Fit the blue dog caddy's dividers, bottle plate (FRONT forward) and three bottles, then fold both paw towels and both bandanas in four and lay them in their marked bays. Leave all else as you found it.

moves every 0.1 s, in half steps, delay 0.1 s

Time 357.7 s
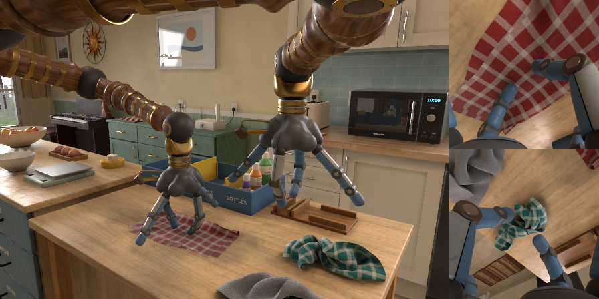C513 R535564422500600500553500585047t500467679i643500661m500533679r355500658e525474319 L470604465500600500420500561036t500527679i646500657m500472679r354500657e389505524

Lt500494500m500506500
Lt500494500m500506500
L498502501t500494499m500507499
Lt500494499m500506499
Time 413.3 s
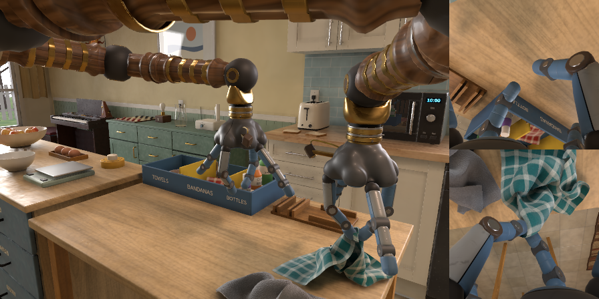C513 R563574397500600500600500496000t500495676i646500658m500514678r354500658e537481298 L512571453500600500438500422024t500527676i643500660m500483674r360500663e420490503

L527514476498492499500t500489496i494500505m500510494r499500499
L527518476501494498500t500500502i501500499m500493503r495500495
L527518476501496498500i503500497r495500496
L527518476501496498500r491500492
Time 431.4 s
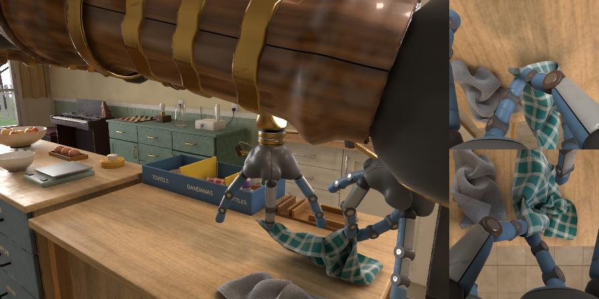C513 R563574397460587530592535519000t500494676i624500673m500513678r354500658e530501291 L526581427500600500512500599000t500508680i615500677m500489680r384500677e438491480

Ri486500506
Ri488500505
Ri492500503
Ri494500501
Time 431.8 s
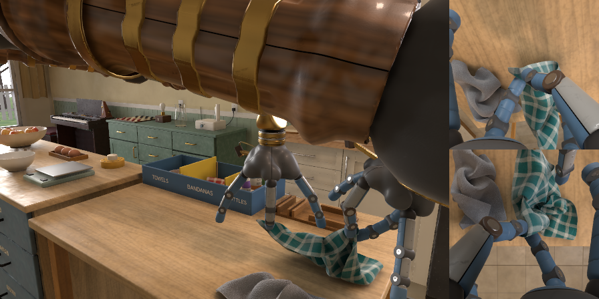C513 R563574397460587530592535519000t500494676i606500681m500513678r354500658e530501291 L526581427500600500512500599000t500508680i615500677m500489680r384500677e438491480

Ri496500501
Ri496500500
Ri495500500
R498498499
Ri494500500
Ri494500500
Ri494500500
Ri494500500
R496496501i494500500 L496496501500502500500
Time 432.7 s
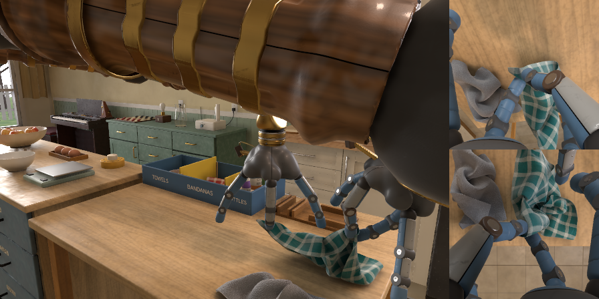C513 R563574397460587530592535519000t500494676i593500681m500513678r354500658e530501291 L526581427500600500512500599000t500508680i615500677m500489680r384500677e438491480

R496494501499498498500i494500500 L493494502
R495488503497496495500i494500500 L490486506500502500500
R494480507498496493500i494500499 L487478509500504500500
R492474508496494491500i495500499e511474507 L484472512500506500500
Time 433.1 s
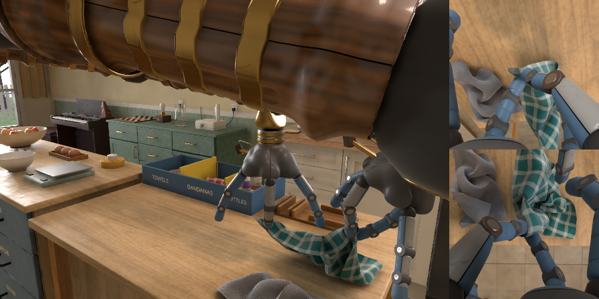C513 R563572397462588529592534520000t500494676i585500681m500513678r354500658e530499291 L525579427500600500514500599000t500508680i615500677m500489680r384500677e437490482

R492470508495494488500i495500499e513466507 L482470514500508500500
R492468508495492488500i495500499 L481466516500508500500
R492466508497492489500i495500499 L479466515500508500500
R491468510497492489500i495500499 L479466515500508500500e489480518
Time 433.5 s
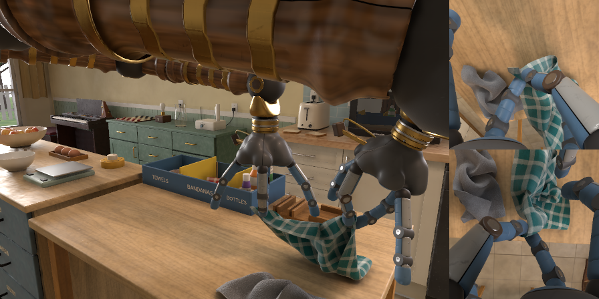C513 R562566399468592524593527524000t500494676i578500680m500513678r354500658e532492292 L522573431500600500520500598000t500508680i615500677m500489680r384500677e434487487

R491468510495492488500i497500499 L480466513500508500500e492476514
R489468511495492488500 L481464516500508500500
R489468511495494488500 L481466516499508502500
R488468513495492488500 L481466518499508502500
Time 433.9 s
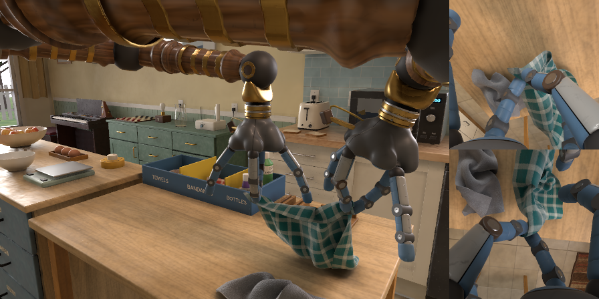C513 R561560401475595519594519529000t500494676i575500679m499513678r354500658e534485294 L518566434501600500526500597000t500508680i615500677m500489680r384500677e431482492

R486468513496490491500 L481466518500508500500
R486472515498488491500 L479468517500506500500
R486472515498486491500 L479470517500504500500
R486472515496486493500e513472522 L479468517500504500500
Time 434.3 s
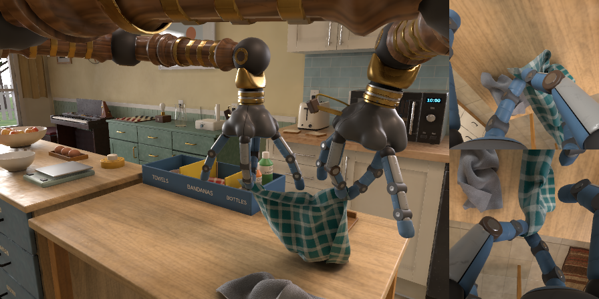C513 R558554404481597514592513536000t500494676i575500679m499513678r354500658e536480296 L514559438500600500531500595000t500508680i615500677m500489680r384500677e427478497

R486474515496486493500 L480468520500504500500
R485474517498486493500 L480468520500504500500
R483474518498486493500 L480470520499504502500
R483472518498484493500 L480468520499504502500
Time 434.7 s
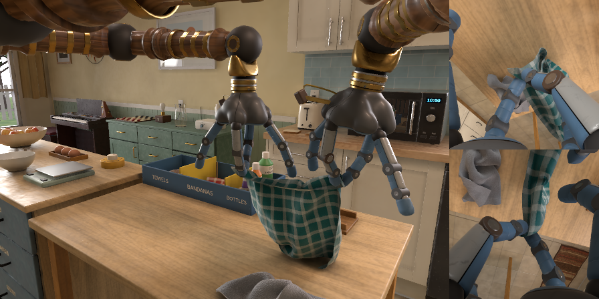C513 R556548408485598510589509545000t500494676i575500679m499513678r354500658e538474301 L511552443501600500534500594000t500508680i615500677m500489680r384500677e423475501

R483472518498484493500 L480470520500504500500e486480513
R483472518498486493500e511478528 L480468522500504500500
R481472518498486493500e511474530 L480468520500504500500
R481472518498486493500 L480468520500504500500
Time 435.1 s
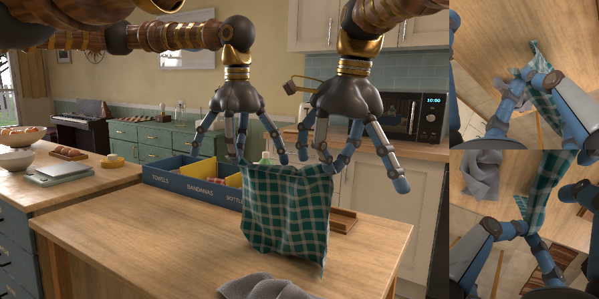C513 R553543412489599507583505555000t500494676i575500679m499513678r354500658e540469305 L507545447500600500537500593000t500508680i615500677m500489680r384500677e419470505

R481476518497486495500 L478470519
R483474518496484493500m501487493 L480468520500504500500
R480476520496484493500 L480472522500504500500
R478476519498486493500 L476472521499504502500
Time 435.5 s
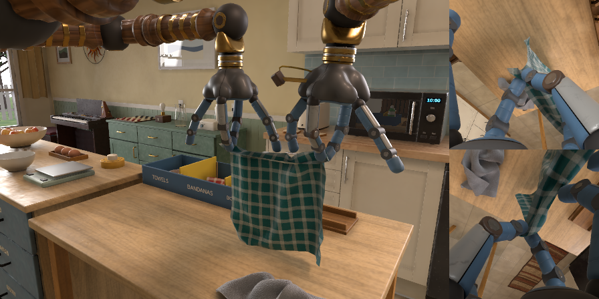C513 R550538416494600503576503564000t500494676i575500679m499513678r354500658e542464311 L503539452501600500540500592000t500508680i615500677m499489680r384500677e414467509

R478478519498486493500 L474474522499504502500
R478478519498486493500 L475476522502504501500
R475480522498486493500 L473478524502504501500e480484513
R471482523499488496500e508486533 L471480523
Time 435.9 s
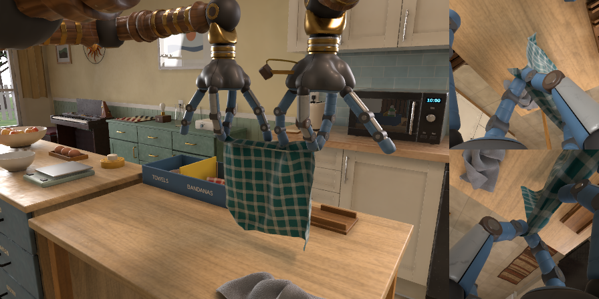C513 R546533420499600501569500572000t500494676i575500679m499513678r354500658e543461316 L498534456500600500542500591000t500508680i615500677m499489680r384500677e409464513

R471484523501492498500e506486531 L469484525
R471486523500492500500 L469486525500502500500
R469488525500492500500 L469488525
R467490524500494500500 L467490524
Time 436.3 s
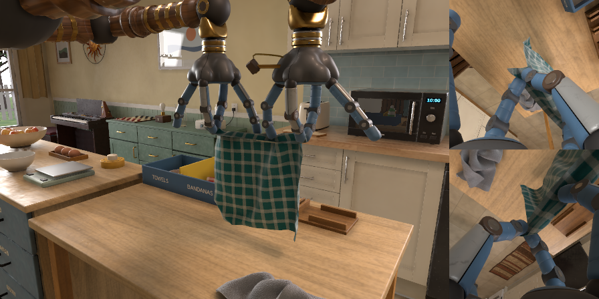C513 R540530425500600500564500577000t500494676i575500679m499513678r354500658e544458322 L492531462500600500544500590000t500508680i615500677m499489680r384500677e402463517

R467492524500494500500 L467492524
R467494522500494500500 L467494524
R465494522500494500500 L467494524e469496517
R465494524500494500500e505494535 L465494524499502502500e469496517
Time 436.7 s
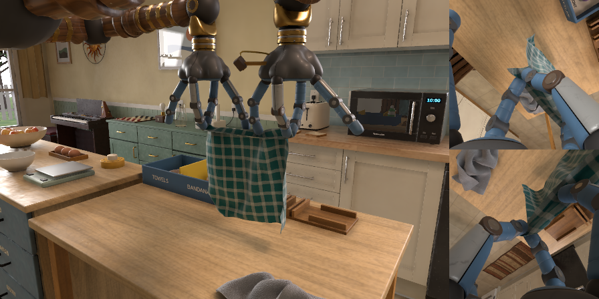C513 R534529431500600500560500580000t500494676i575500679m499513678r354500658e546458328 L486529468500600500543500590000t500508680i615500677m499489680r384500677e395462521

R467492524500492500500 L465494524e469500517
R469492523500492500500 L467496524e469504517
R467494524500494500500 L467496522500500500500e469504515
R467494524500494500500 L467494524500502500500e467500514
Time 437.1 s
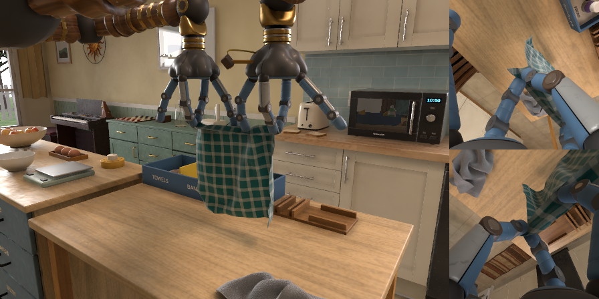C513 R528528435500600500556500583000t500494676i575500679m499513678r354500658e546456333 L480529472500600500544500590000t500508680i615500677m499489680r384500677e389462524

R467494524502494501500 L467492524e465496514
R467494522502494501500 L467492524
R465494522500494500500 L465494522
R465494524500494500500 L465496524
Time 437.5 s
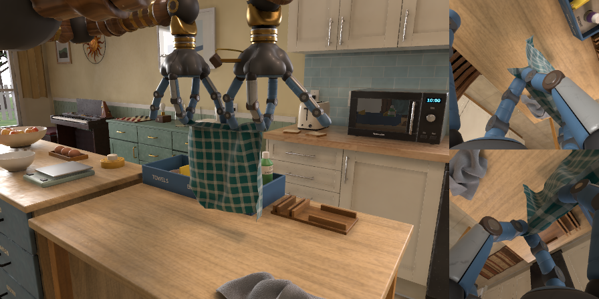C513 R520527442500600500552500585000t500494676i575500679m499513678r354500658e547456342 L472527478500600500545500589000t500508680i615500677m499489680r384500677e379461528

R467494524500492500500 L466496526
R470494521500494500500e500496537 L469496523500502500500
R472494520500494500500e499492535 L472494520
R477496515 L476496514
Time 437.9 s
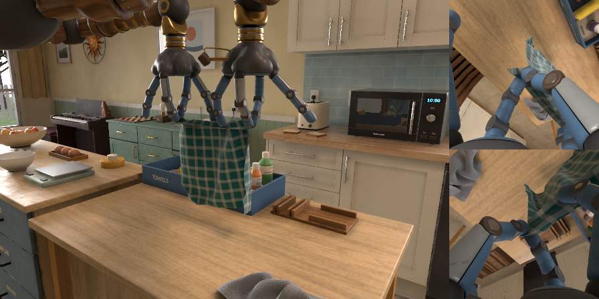C513 R514526447500600500548500588000t500494676i575500679m499513678r354500658e547454349 L466527484500600500546500589000t500508680i615500677m499489680r384500677e372461531

R483496510 L483496508
R491496504500498500500 L490496506
hold
hold
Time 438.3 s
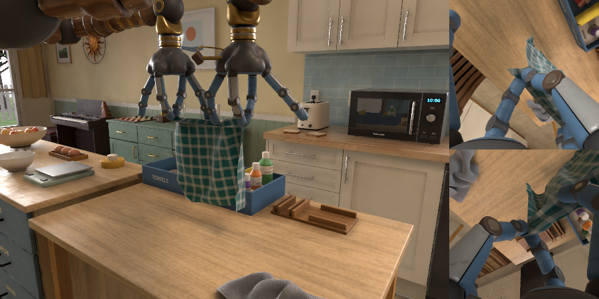C513 R511526449500600500546500589000t500494676i575500679m499513678r354500658e547454351 L463526486500600500546500589000t500508680i615500677m499489680r384500677e369462531

hold
hold
hold
hold
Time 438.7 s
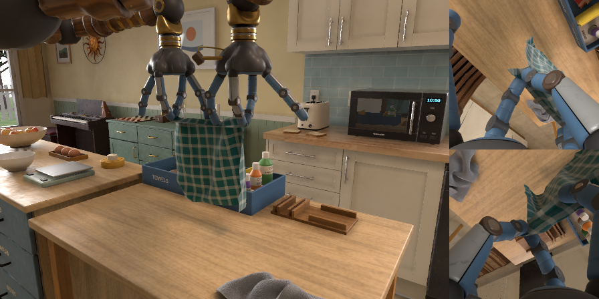C513 R511526449500600500546500589000t500494676i575500679m499513678r354500658e547454351 L463526486500600500546500589000t500508680i615500677m499489680r384500677e369462531

hold
hold
hold
hold
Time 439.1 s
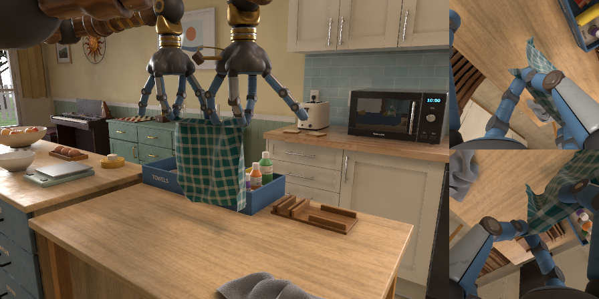C513 R511526449500600500546500589000t500494676i575500679m499513678r354500658e547454351 L463526486500600500546500589000t500508680i615500677m499489680r384500677e369462531

hold
hold
hold
hold
hold
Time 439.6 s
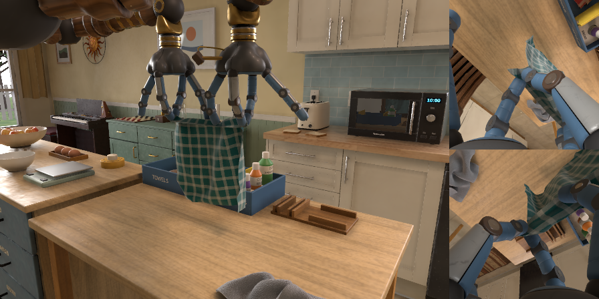C513 R511526449500600500546500589000t500494676i575500679m499513678r354500658e547454351 L463526486500600500546500589000t500508680i615500677m499489680r384500677e369462531

R494500500 L494502500
R491502502 L491504502
R489504503500502500500 L486508505
R484508504 L482512506500502500500
R480510505 L477516508e478508506
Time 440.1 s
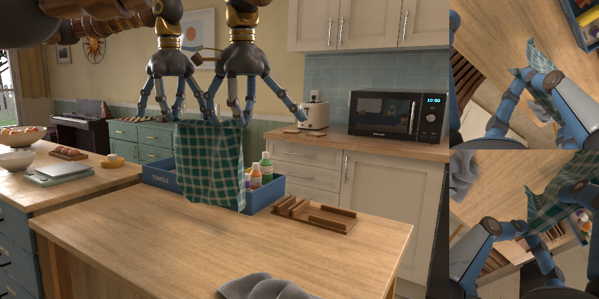C513 R510527449500600500547500588000t500494676i575500679m499513678r354500658e547455352 L462528486500600500546500589000t500508680i615500677m499489680r384500677e367463532

R480510505500502500500 L475518510500502500500e480508505
R478512505 L475520508500504500500e478512506
R479514503500502500500 L474520504
R480514499500502500500 L475520502500502500500
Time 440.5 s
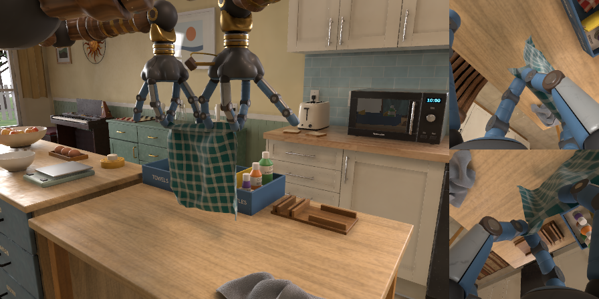C513 R506530450500600500547500588000t500494676i575500679m499513678r354500658e547456355 L458532488500600500548500588000t500508680i615500677m499489680r384500677e363464533

R480514497 L475520500
R481518493500502500500 L476522496
R480518489 L477522492498500501500
R481518487498500501500 L478522488
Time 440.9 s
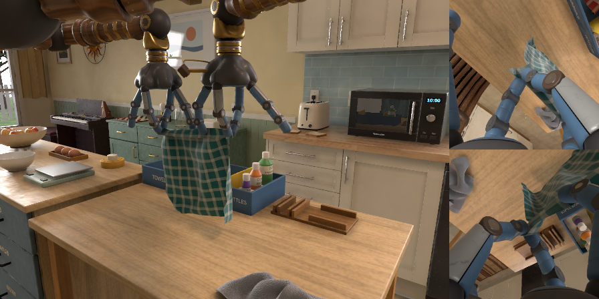C513 R502534450500600500549500587000t500494676i575500679m499513678r354500658e548458356 L452537488500600499549501587000t500508680i615500677m499489680r384500677e358468534

R484520483 L479520486
R484520481498500501500e502510499 L481520485499500502500
R484518481e499504502 L482520483497500503500
R482518481498500501500 L480520482
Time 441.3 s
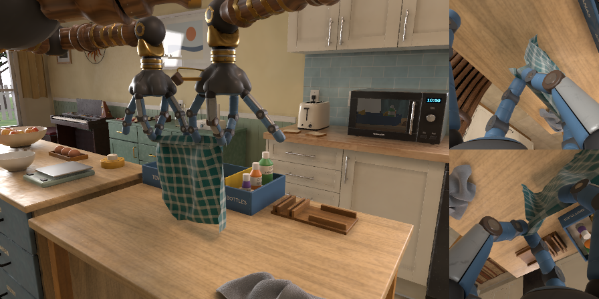C513 R498539447499600498549502587000t500494676i575500679m499513678r354500658e548460356 L449542485499600498549502587000t500508680i615500677m499489680r384500677e357471534

R483520479 L480520482498500501500
R485518479498500501500 L482518483
R484518481497500503500 L482518483497500503500e500506500
R484520481 L482520483e498508501
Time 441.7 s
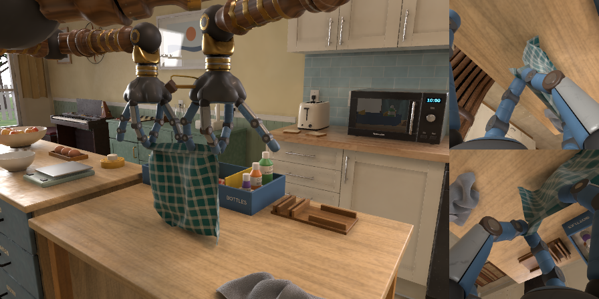C513 R495543443498600496549504587000t500494676i575500679m499513678r354500658e548463355 L445546481498600496549505587000t500508680i615500677m499489680r384500677e356474535

R485520479498500501500 L482520483
R483518479 L480520482499502502500
R482518481498500501500 L480520482498502501500
R484520481 L480520480498500501500
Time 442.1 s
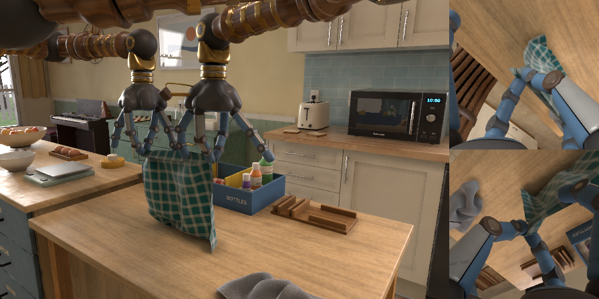C513 R491548439496600495549506587000t500494676i575500679m500513678r354500658e549466355 L442551477496600495549506587000t500508680i615500677m499489680r384500677e355477535

R485520479498500501500 L482520481497500503500
R485518479496500501500 L482518483
R485518479 L482518483498500501500
R485518479497500503500 L482520481497500503500
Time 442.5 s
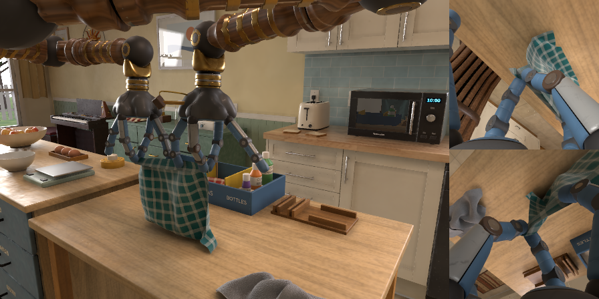C513 R488552435495600493548508587000t500494676i575500679m500513678r354500658e549468354 L438555473495600493549509587000t500508680i615500677m499489680r384500677e354480535

R485518479497500503500e501512496 L482520481497500503500
R485518477495500503500e499508502 L482518481497500503500
R485518477 L482518481497500503500e500510500
R485520479495502503500 L482520481497500503500e500510500
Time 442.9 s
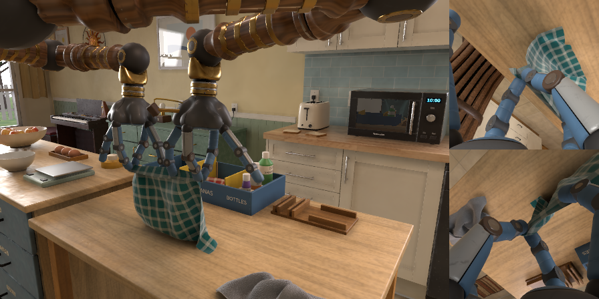C513 R485556431493599491548511587000t500494676i575500679m500513678r354500658e549470354 L435559470493599491549511586000t500508680i615500677m499489680r384500677e354483535

R485518479 L482518481497500503500e502510499
R485520479497500503500 L480520480497500503500
R485518477497500503500 L482520481497500503500
R485518477496500501500 L482518481497500503500
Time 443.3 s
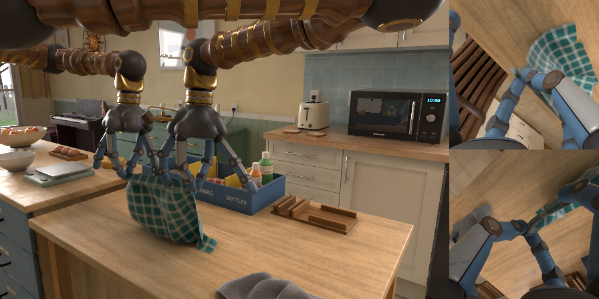C513 R481561427490599488548515586000t500494676i575500679m500513678r354500658e549474352 L431564465491599488549515586000t500508680i615500677m499489680r384500677e354487534

R485518477496500501500 L482518481497500503500
R485518479495500503500 L482520481497500503500m501542467
R485518479 L482520481495500503500
R485518477497500503500 L482518481
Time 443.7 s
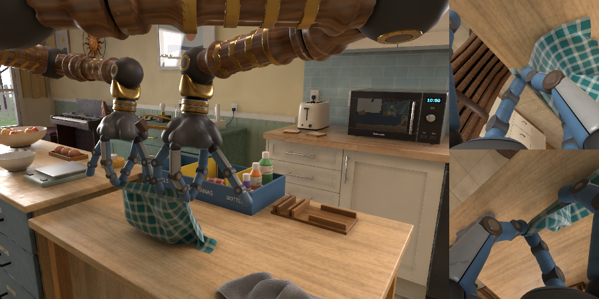C513 R478565422489598485548518586000t500494676i575500679m500513678r354500658e549477352 L428569460489598485548518586000t500508680i615500677m499489680r384500677e354491534

R485518477495500503500 L482518481497500503500
R485518477 L481518478497500503500
R485518479496500501500 L483518479497500503500
R483516479495500503500 L482518481497500503500
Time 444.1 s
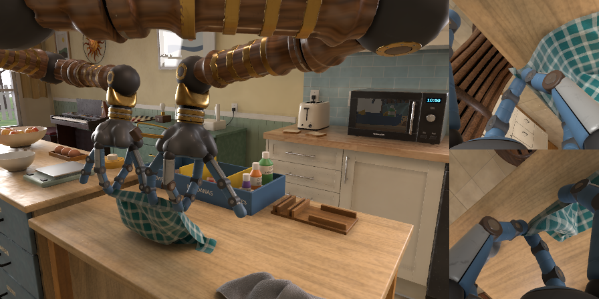C513 R475570418487598483548521585000t500494676i575500679m500513678r354500658e549481352 L425573456487598483548522585000t500508680i615500677m499489680r384500677e354495533

R483516477 L482518481497500503500
R485518477497500503500 L483518479495500503500
R485518479495500503500 L481518478
R485516479495500503500e499508504 L482516483498500501500e499508498
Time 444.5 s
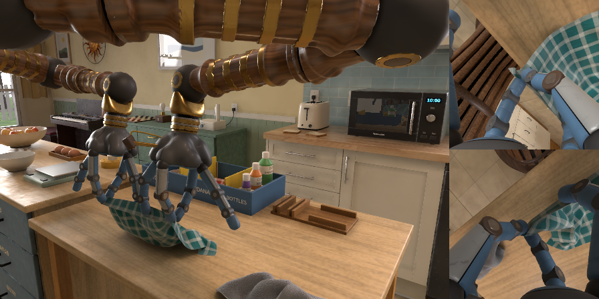C513 R471574413485597480547525585000t500494676i575500679m500513678r354500658e549485351 L422577452485597480547525584000t500508680i615500677m499489680r384500677e353499533

R486512482 L485512486497500503500
R491508487 L490510489
R496504493498500501500 L494506492
L495502497
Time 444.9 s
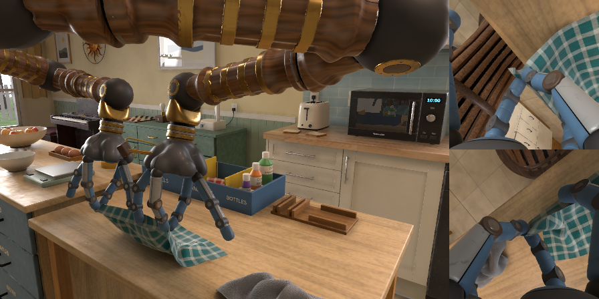C513 R469576410484596479547527584000t500494676i575500679m500513678r354500658e549486351 L419580449483596478547527584000t500508680i615500677m499489680r384500677e354500532

R499500498
hold
hold
hold
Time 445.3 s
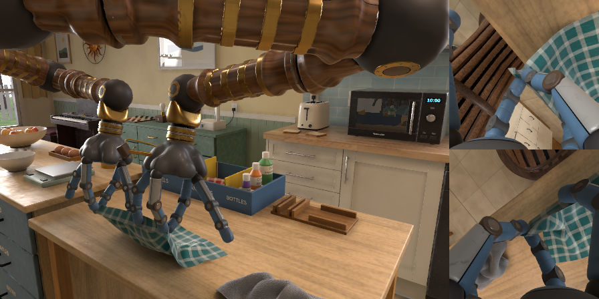C513 R469577410483596478547528584000t500494676i575500679m500513678r354500658e549486351 L419580448483596478547527584000t500507680i615500677m499489680r384500677e354500532

hold
R500498500501500498500 L501500502
R502498501502500499500 L503500503
R504500499502500499500 L509502506502500499500
R507500498503500497500 L513502507503502497500
R509500498503502495500 L518502511503502497500
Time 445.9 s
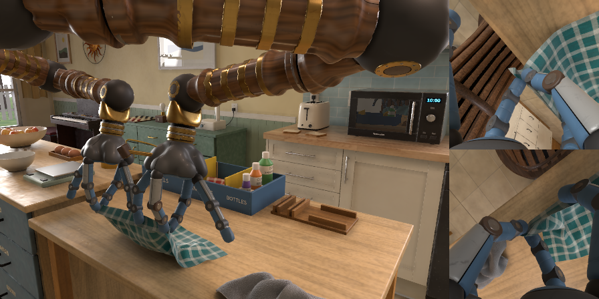C513 R469577410484596479547527584000t500494676i575500679m500513678r354500658e549486350 L420580449484596479547527584000t500508680i615500677m499489680r384500677e354500532

R509502498503502495500 L520504511505500497500
R510504501505502497500 L519506513505500495500
R512504503505500497500 L519506513505502495500
R513504506503500497500 L519504513505502497500
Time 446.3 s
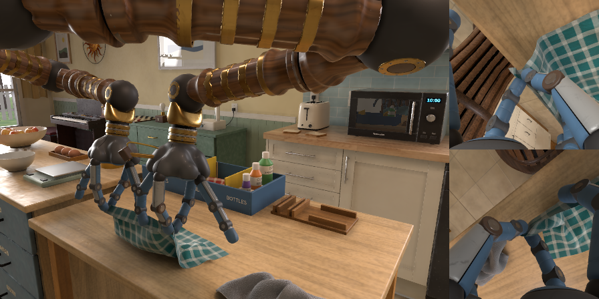C513 R472578410486597482549522584000t500494676i575500679m500513678r354500658e549485347 L425581452487597482548522585000t500508680i615500677m499489680r384500677e357500532

R514504510503502495500 L519506515505502497500
R514506510505502495500 L518506517505502495500
R512506509505502495500 L516506517505502495500
R511506511505502497500 L517506515505502495500
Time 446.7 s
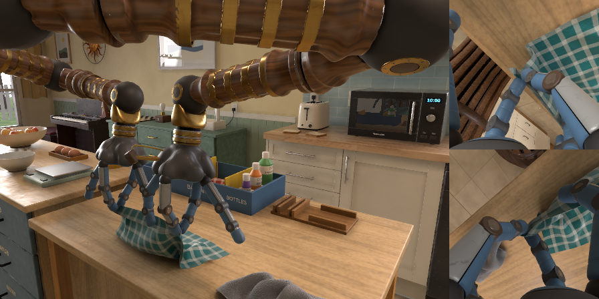C513 R476579413489598485550518585000t500494676i575500679m500513678r354500658e549485346 L430583456489598485550518584000t500508680i615500677m499489680r384500677e359499532

R513506514505502497500 L517508515
R515506514505502495500 L516508517505500495500
R515508514 L516508517505500495500
R513508514503502497500 L514508516505502495500
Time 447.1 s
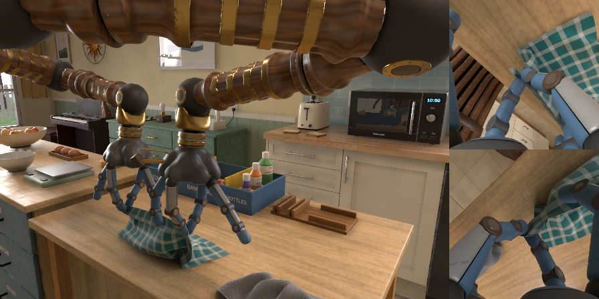C513 R479581416491599489552514584000t500494676i575500679m500513678r354500658e549486346 L434585459491599489551514585000t500507680i615500677m499489680r384500677e360499532

R515508514505502495500 L514508516505502495500
R515510514505500495500 L514508516505502495500e506494500
R513510514505502495500 L514510516e506496500
R513510514505502495500 L515510514503502497500e506498500
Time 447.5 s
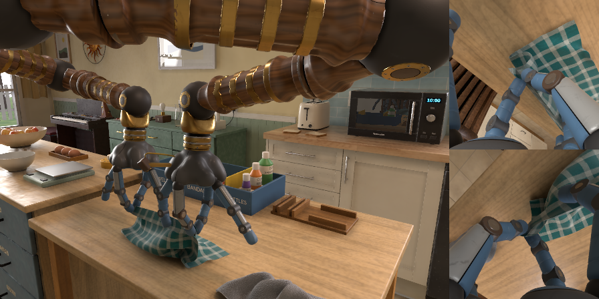C513 R483583420494599492553510584000t500494676i575500679m500513678r354500658e549487346 L438587463494600492553510584000t500507680i615500677m499489680r384500677e362498531

R513512514 L513510514505502495500
R511512513503502497500 L511510513
R511512511505502497500 L510510511503502497500
R511512511505502497500e499502504 L510510511505502497500
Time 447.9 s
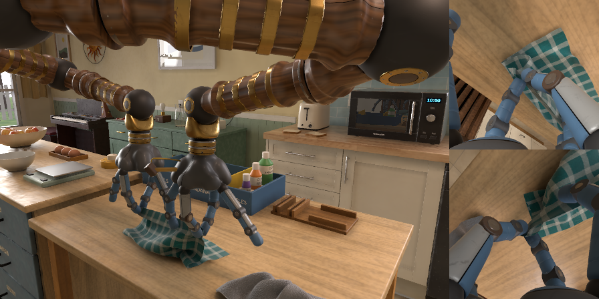C513 R486586423496600495554507584000t500494676i575500679m500513678r354500658e548489345 L442590466496600494554507584000t500508680i615500677m499489680r384500677e363499531

R511514511503502497500 L510510511505502497500
R510514511503502497500 L510512511503502497500
R510514511505502495500 L510512511503502495500
R510516511505502495500 L510512511505502495500
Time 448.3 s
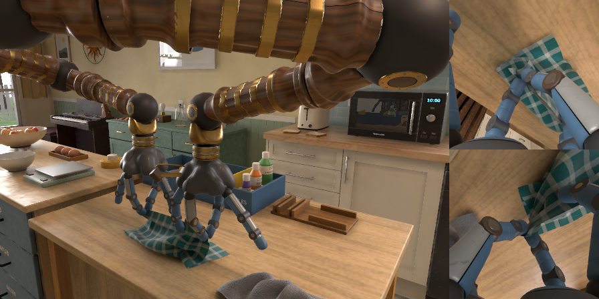C513 R489589425498600497555504583000t500494676i575500679m500513678r354500658e548489346 L444592469498600497556504583000t500508680i615500677m499489680r384500677e364499531

R508516510505502497500 L508512508
R506514508 L506512508502500499500
R506512508 L506512508
R506512508 L504512507501502498500
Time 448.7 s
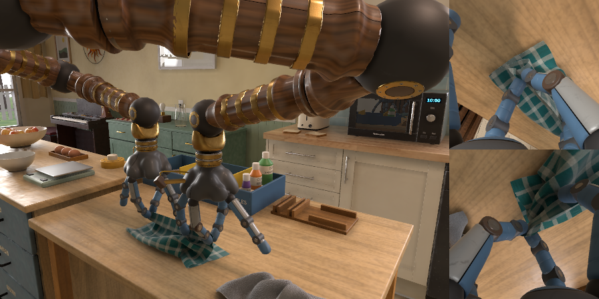C513 R491593428500600500556500583000t500494676i575500679m500513678r354500658e548492346 L447595471500600500556501583000t500508680i615500677m499489680r384500677e365500531

R504514507501502498500 L505510505
R503514505 L505510505
R503514505 L503510505
R503514505 L503510505
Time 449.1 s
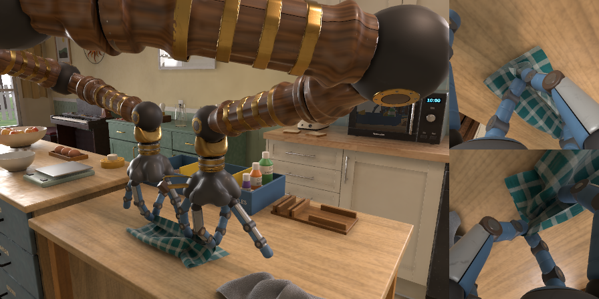C513 R493597429500600500557500582000t500494676i575500679m500513678r354500658e548495347 L448598473500600500557500582000t500508680i615500677m499489680r384500677e365502530

R503514505 L503510505500502500500
R503512505500502500500 L503510505
R501510504 L503508505
R501506502 L501506504
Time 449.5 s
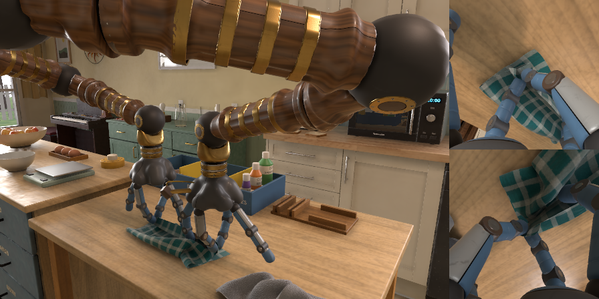C513 R494600430500600500558500582000t500494676i575500679m500513678r354500658e547496347 L449600474500600500558500582000t500508680i615500677m499489680r384500677e366503530

R500502500
R498500499
L496500499
hold
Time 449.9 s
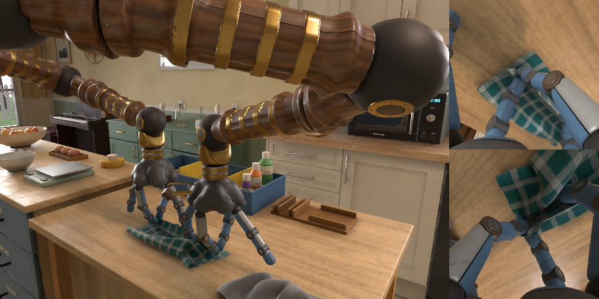C513 R495601431500600500558500582000t500494676i575500679m500513678r354500658e547497348 L450601474500600500558500582000t500508680i615500677m499489680r384500677e366503530

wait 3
Rt500493503m500507501
hold
Rt500494503
Rm500507500
